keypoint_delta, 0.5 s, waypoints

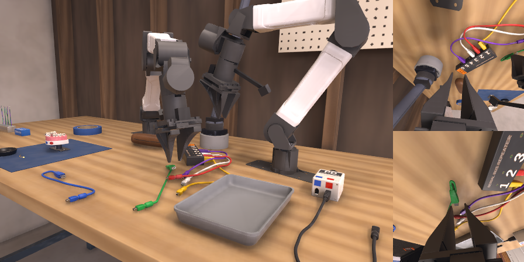R -53 187 662, 14 98 -17, 88 -4 47, 25. L 75 93 778, -27 92 27, -74 -2 -67, 23. Camera 226, 0 18 98, 100 -2 0

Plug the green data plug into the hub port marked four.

R504502497499499503490501501 L507481488516503518528502502
